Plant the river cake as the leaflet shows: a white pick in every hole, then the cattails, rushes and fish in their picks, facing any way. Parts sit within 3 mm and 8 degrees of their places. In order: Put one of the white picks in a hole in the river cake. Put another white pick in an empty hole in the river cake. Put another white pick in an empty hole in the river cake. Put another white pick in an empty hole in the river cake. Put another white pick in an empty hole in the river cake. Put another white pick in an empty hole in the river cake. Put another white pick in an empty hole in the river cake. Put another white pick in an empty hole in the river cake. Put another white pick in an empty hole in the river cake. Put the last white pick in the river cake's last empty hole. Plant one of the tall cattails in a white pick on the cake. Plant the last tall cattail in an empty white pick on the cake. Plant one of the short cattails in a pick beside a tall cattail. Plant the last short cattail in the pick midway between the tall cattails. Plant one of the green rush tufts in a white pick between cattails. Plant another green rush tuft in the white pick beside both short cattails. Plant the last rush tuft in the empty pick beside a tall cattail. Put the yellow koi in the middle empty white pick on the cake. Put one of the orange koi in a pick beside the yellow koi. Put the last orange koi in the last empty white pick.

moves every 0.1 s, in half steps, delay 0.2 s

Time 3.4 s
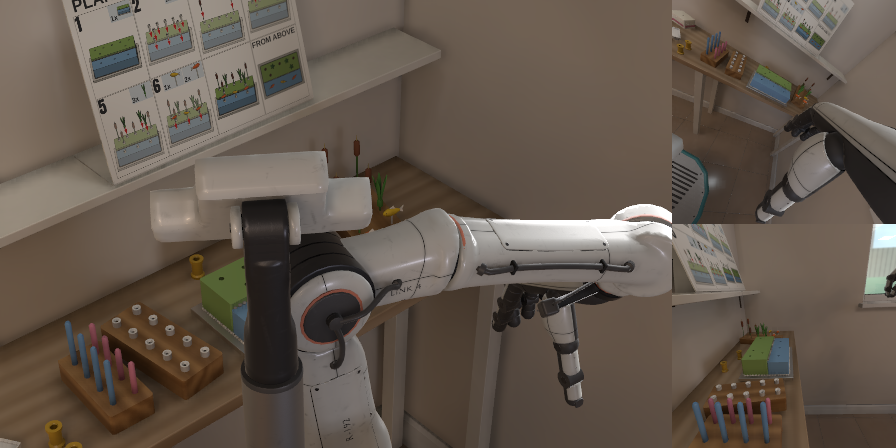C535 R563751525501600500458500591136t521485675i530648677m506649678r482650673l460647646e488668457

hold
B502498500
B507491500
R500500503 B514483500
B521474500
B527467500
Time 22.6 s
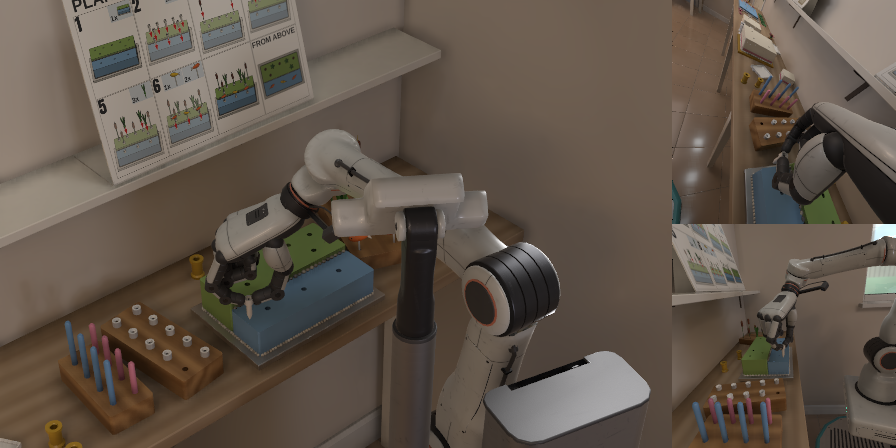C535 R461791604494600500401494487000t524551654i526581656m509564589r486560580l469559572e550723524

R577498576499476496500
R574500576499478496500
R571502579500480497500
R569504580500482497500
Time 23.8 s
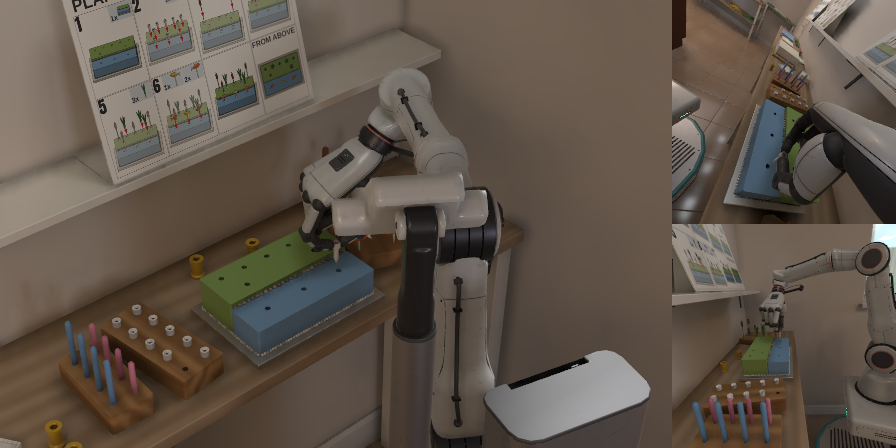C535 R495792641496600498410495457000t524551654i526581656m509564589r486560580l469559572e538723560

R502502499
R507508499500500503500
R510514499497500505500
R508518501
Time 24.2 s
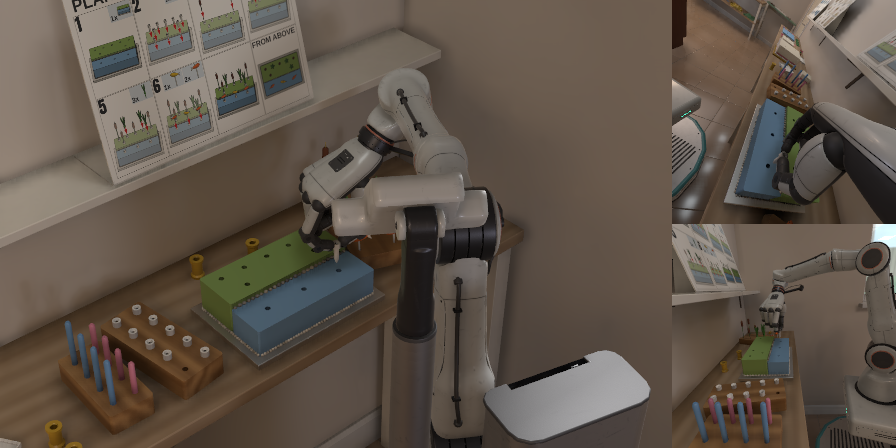C535 R495793641496600498410496456000t524551654i526581656m509564589r486560580l469559572e538723560

R504518499
R502520499
R502524499
R500526497
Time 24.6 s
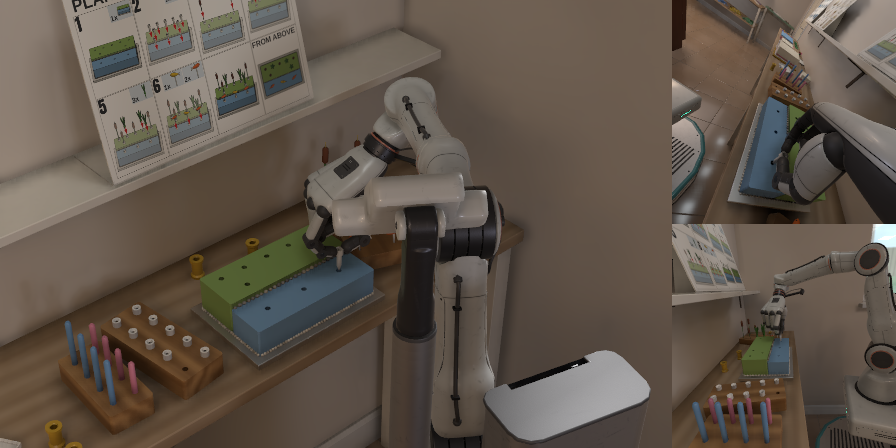C535 R496797641494600496410493456000t524551654i526581656m509564589r486560580l469559572e538724561

R500526497
R502524499
R502522499
R502512499
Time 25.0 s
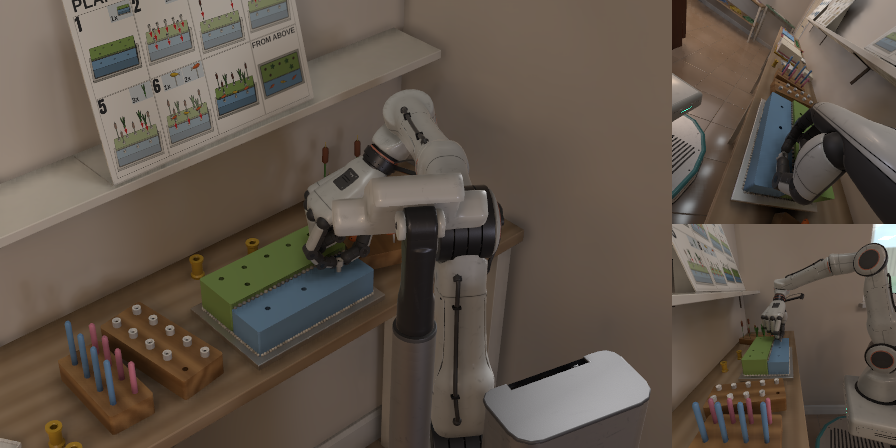C535 R496803641494600496410493457000t524551654i526581656m509564589r486560580l469559572e538724562

R502504499
hold
hold
Rt501503499i500497499
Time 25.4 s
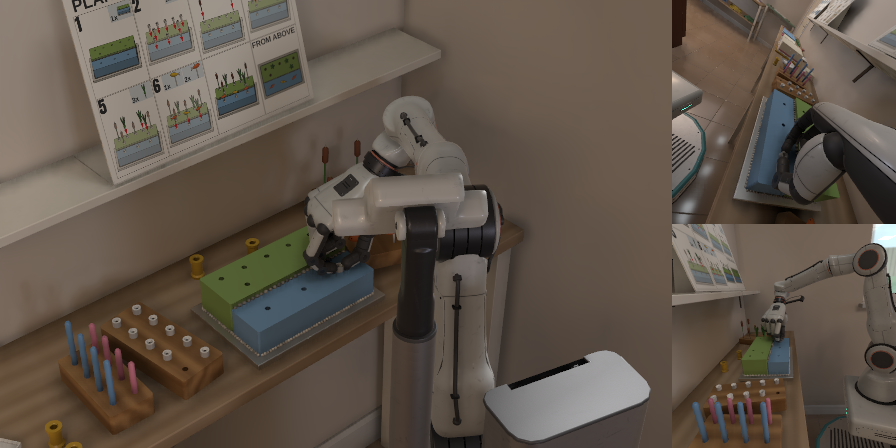C535 R496805641494600496410493457000t524551654i526581656m509564589r486560580l469559572e538724562

R502498499t501500500i500499500
Rt500499500i500501500
Rt500498500i500501500
Rt500498500i500502500
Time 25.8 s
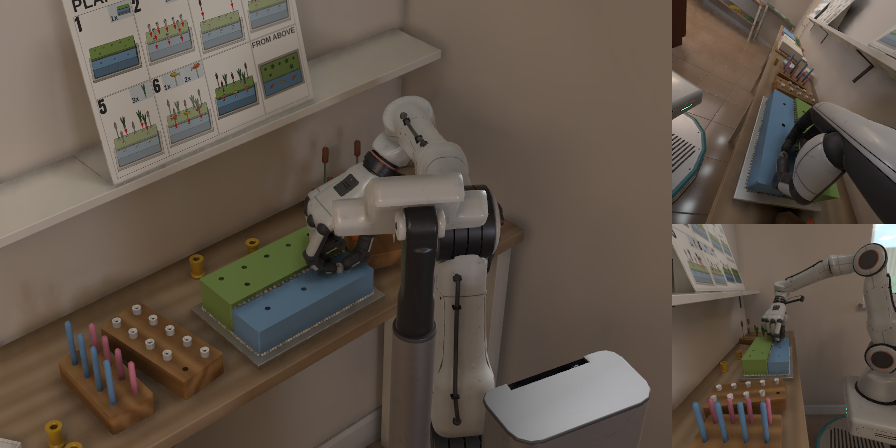C535 R496805641494600497410493457002t525550654i526582657m509564589r486560580l469559572e538724562

Rt500497500i500503500
Rt500495500i500504499
Rt500495500
Rt500496500
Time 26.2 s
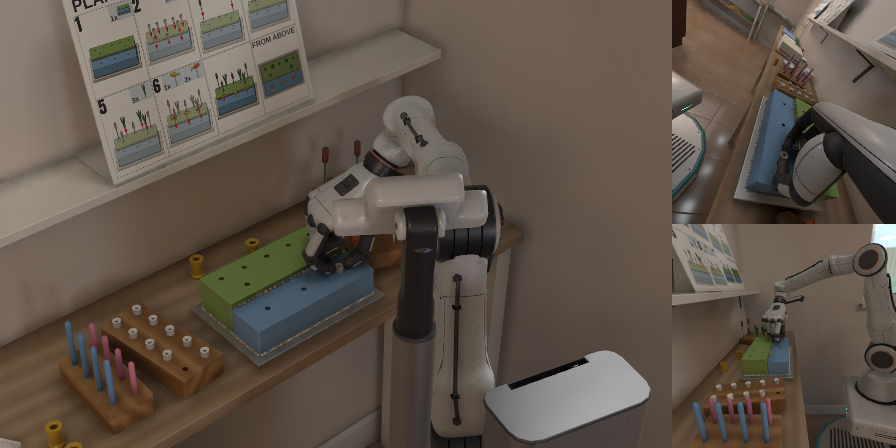C535 R496805641494600497410493457006t524548654i526585657m509564589r486560580l469559572e538724562

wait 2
R500498500
hold
R500496500t500501500m500499503r500499502l500499502
R499490498t500502501i499501501m500499508r500496504
R496480495m500499508r500498508l501497507
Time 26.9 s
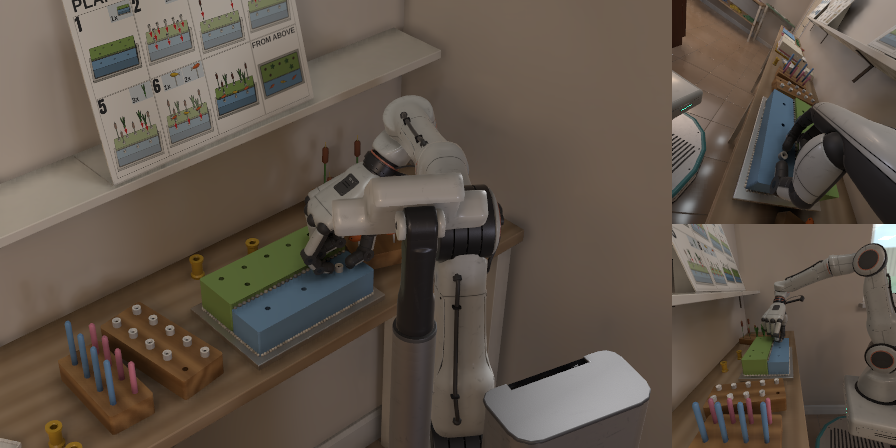C535 R496805641494600496410493457011t524543654i526587656m509564589r486560580l469559572e538724562

R484474487m500500509r500499506l501498504
R462474477m500500508r500500504l501498508
R437478464500504500500m500498506r500500503
R418480454497512500500m500499504r500500503l501499505
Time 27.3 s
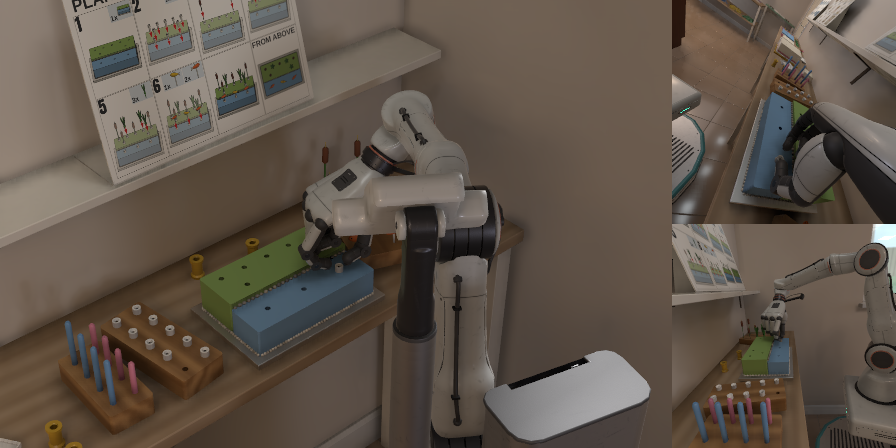C535 R495801640494600497410493457009t524545655i525588657m509563598r486558587l469556578e538723561

R407482451497518500500r500500503
R404488451497524500500m500501502r500500503l501500502
R403494449497528500500r500500503
R402496447496532501500
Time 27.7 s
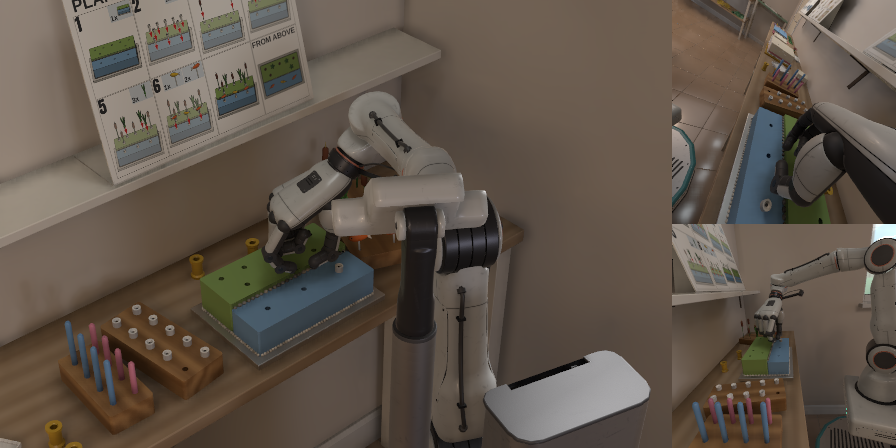C535 R478797631495600496407494464009t524545655i525588657m509561604r486557591l470555584e537722552

R403500449496532501500
R402502450496534501500
R400508449498534501500
R402512450498532501500
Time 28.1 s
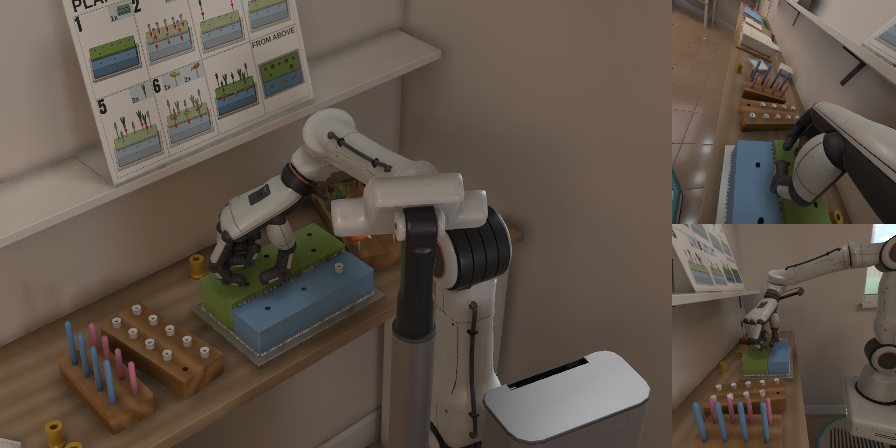C535 R457797620496600493401495485009t524545655i525588657m509562605r486557593l470555585e538721544

R403518452498530501500
R405522455497526503500
R417524458498520504500
R430526465500514503500
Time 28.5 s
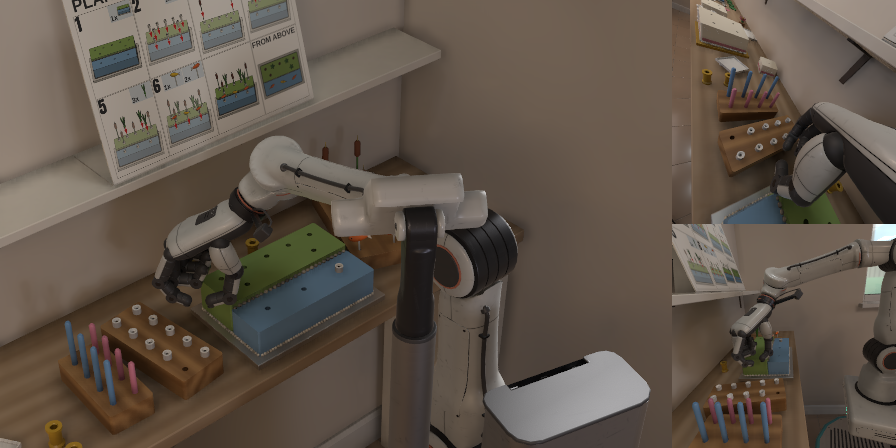C535 R435800609496600491400497509009t524545655i525588657m509562605r486557593l470555585e539721542

R448524474501508504500
R463520482
R481512490
R495504497
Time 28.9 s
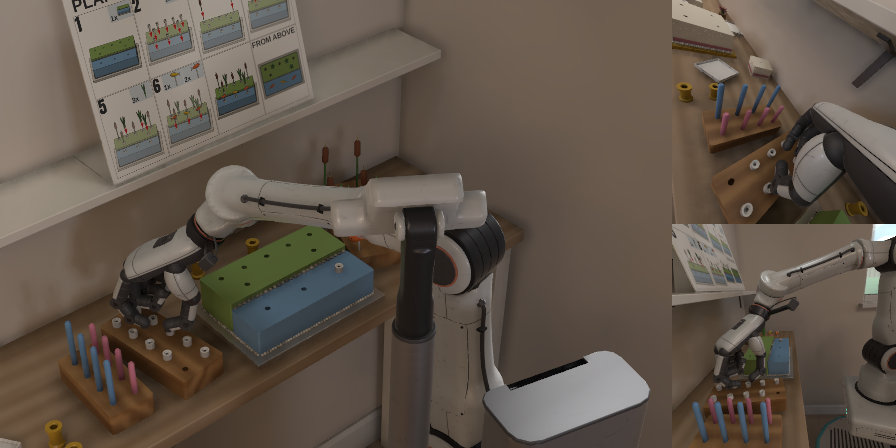C535 R419805602495599490402497520009t524545655i525588657m509562605r486557593l470555585e535721544

hold
hold
R503500500500500500500
hold
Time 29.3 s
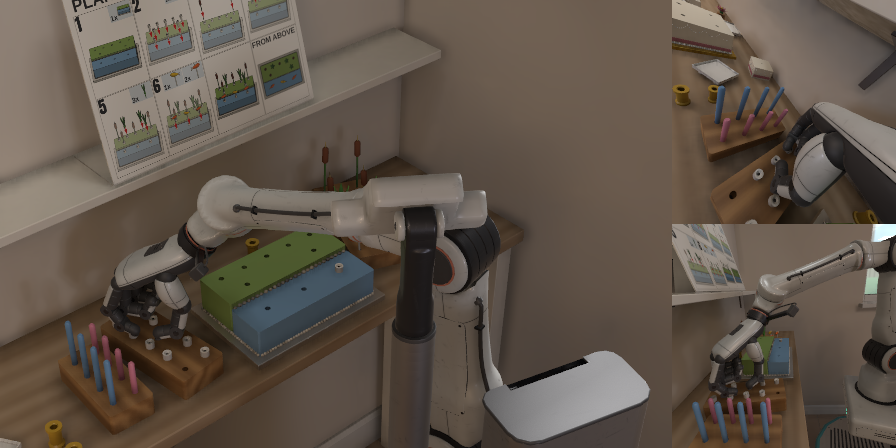C535 R416807600494599490402496520009t524545655i525588657m509562605r486557593l470555585e534721545

R503504495
R508510488
R509516487
R506516492
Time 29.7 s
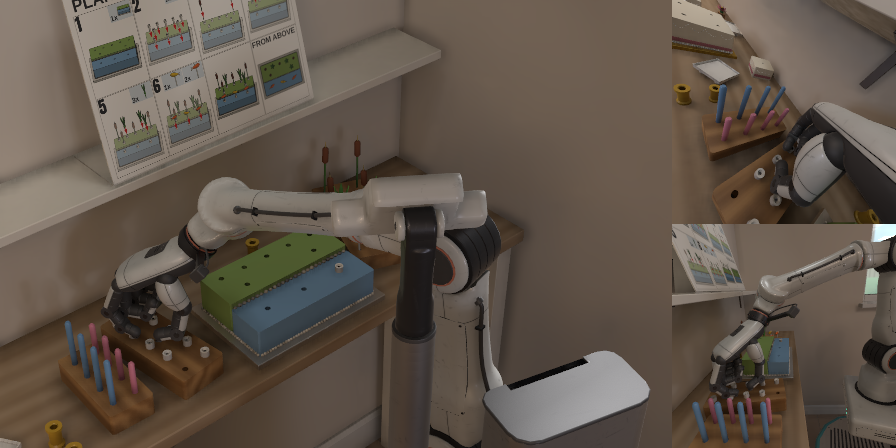C535 R417808599494599490402496520009t524545655i525588657m509562605r486557593l470555585e534721545

R502510499
hold
R503502500
hold
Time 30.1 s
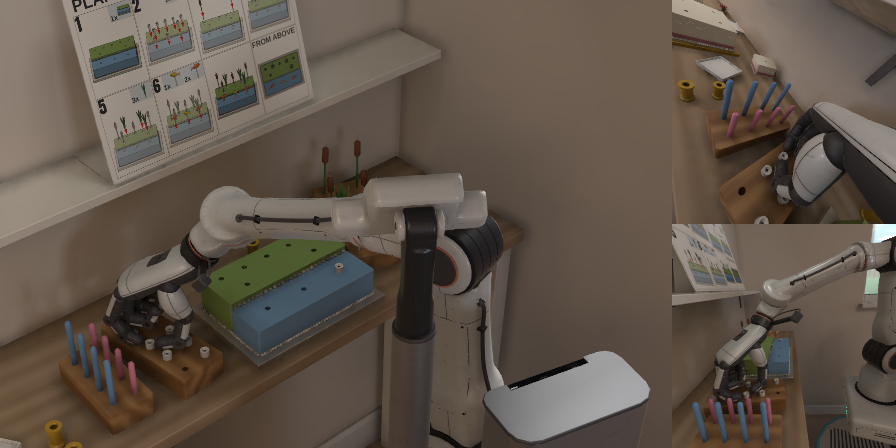C535 R417811598494599490402496521009t525545655i525588657m509562605r486557593l470555585e535721544

Rt499499500
Rt499500500i500499500
Rt499504500i500495500
hold
Rt499504500i501495500
Rt500503500i501495500
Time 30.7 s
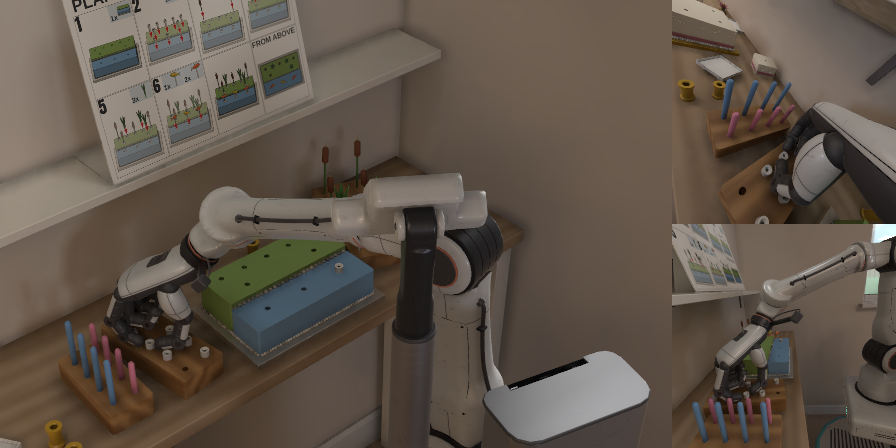C535 R417811598495599490402497521005t525548655i525586657m509562605r486557593l470555585e535721544

Rt500502500i501495500
Rt500499499i500498499
Rt500502498i500497497m500500497r500500497l500501497
Rt501505497i501495496m500499495r500500496l501500496
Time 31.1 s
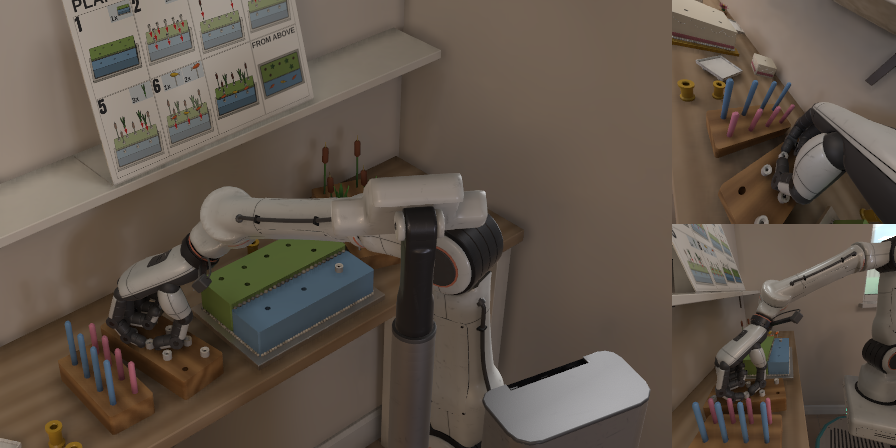C535 R417811598494599490402496520001t525550655i526582658m509562605r486557593l470555585e535721544

R503500500t500504498i500497498r500500496l501500496
Rt500504499m500500495r500500496l501501496
R502500499t500503500i500498500m500500495r500500496l501501496
Rt500503499i501497499r500501496
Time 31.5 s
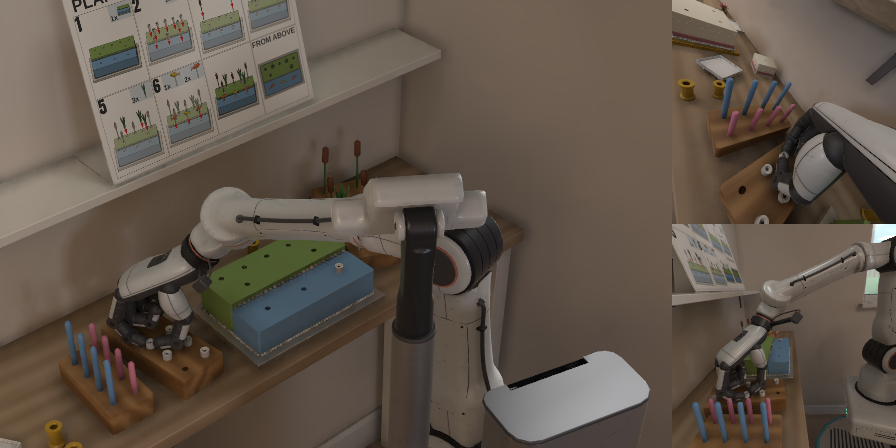C535 R417811598494599490402496520000t525550653i526581656m509561601r486557589l470556581e535721544

R503502500t500502499m500500496r500501496l500501497
Rt500503499m500500496r499501496l500501497
R503500500i500497499m500501496r499501497
Ri500496499m500501497r499502498l500501498
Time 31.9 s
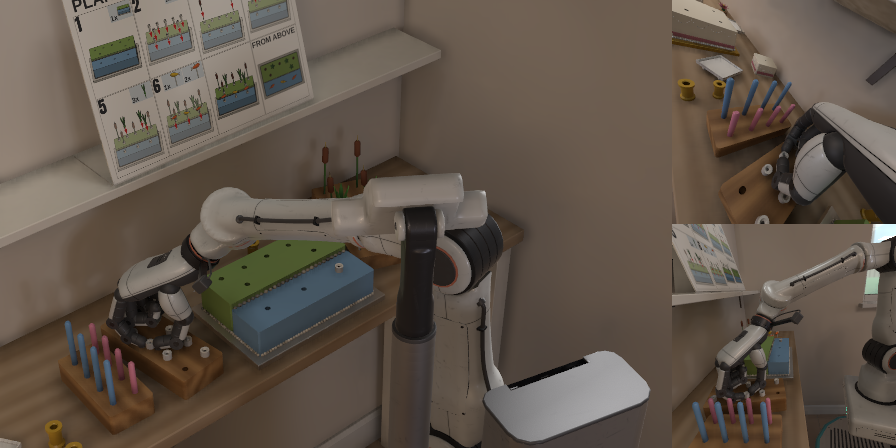C535 R417811598494599490402496520000t525551653i526582656m509562595r486558584l470557576e535721544

Rt500504499i500495498m500501497r500502498l500501498
Rt501505499m500501498
Rt501506498i501494497m500501498r500502498l500501498
Ri501493497
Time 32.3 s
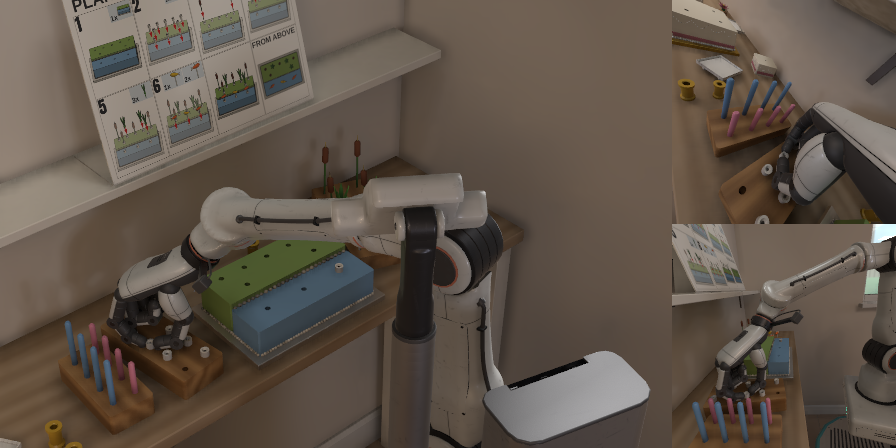C535 R417811598494599490402496520000t525551654i526581656m509563591r486560581l469559574e535721544

hold
Rt501506498
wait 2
R503488500
R502474499
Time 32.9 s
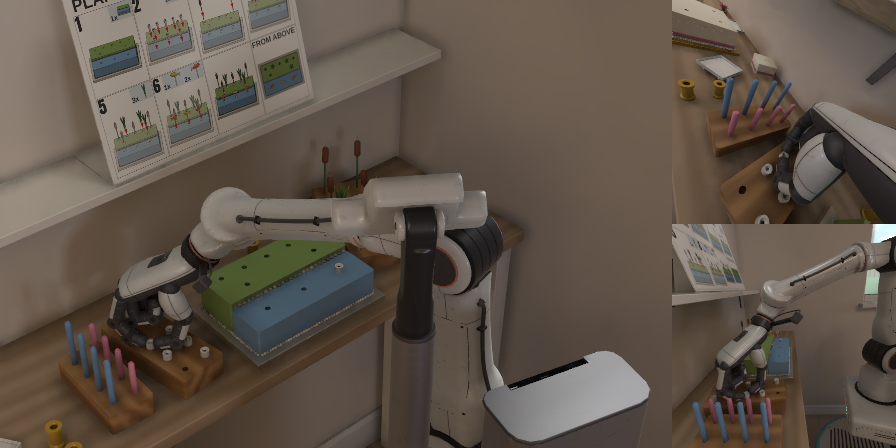C535 R417811598494599490402496520000t525551654i526581656m509564589r486561580l469560572e535721544

R500452500t501504498i501495498
R504442502t500502499i500497499
R522446510m500500501r499499501l501499501
R542452522t501504499
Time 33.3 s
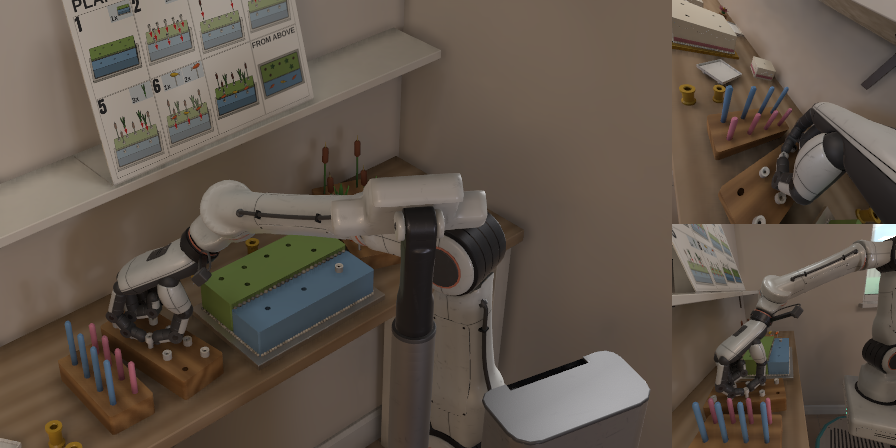C535 R417806598494599490402496520000t525551654i526581656m509564589r486561580l469560572e536721543

R564456537t501504499m500500502
R576460551i501496498m500500501
R584466560t500505498i501495497m500500499r500501499
R586474566i501494497
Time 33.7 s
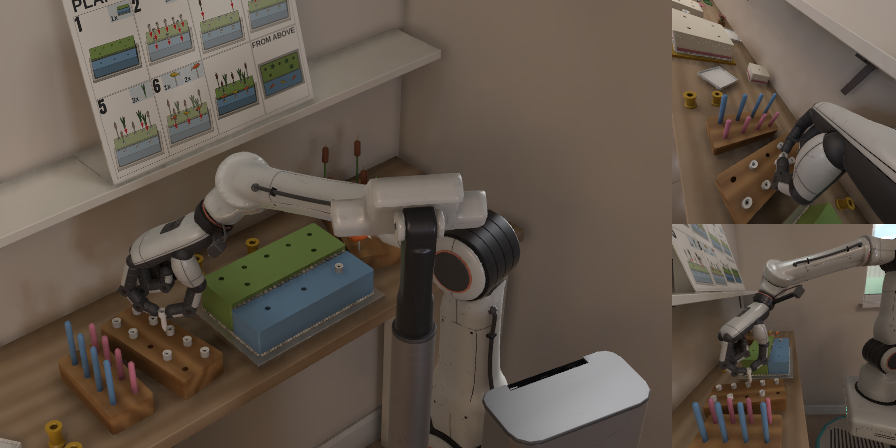C535 R425796603494599491402496521001t525550654i526581657m509564590r485560581l469559573e541721540

R586480569t501506497l500501499
R586486569t501507497i501493497
R587490573
R585494574
